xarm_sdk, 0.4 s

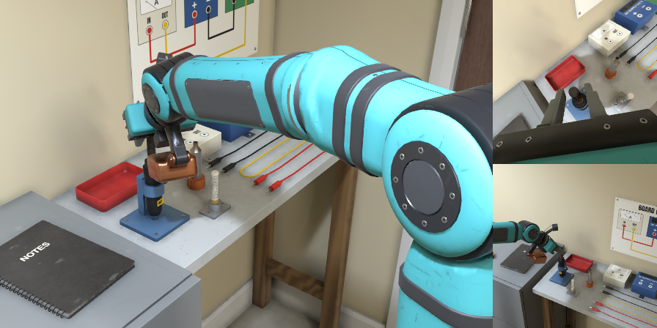R 639 -434 180, 52 -48 -71, -68 -73 0, 33. Camera 83 458 723, 33 -80 -50, -92 -40 3
arm.set_servo_cartesian([638.9, -434.4, 180.0, -179.9, -44.9, -42.8])
arm.set_gripper_position(255)

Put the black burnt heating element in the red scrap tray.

arm.set_servo_cartesian([639.0, -434.8, 186.3, -179.9, -44.9, -42.9])
arm.set_gripper_position(3)
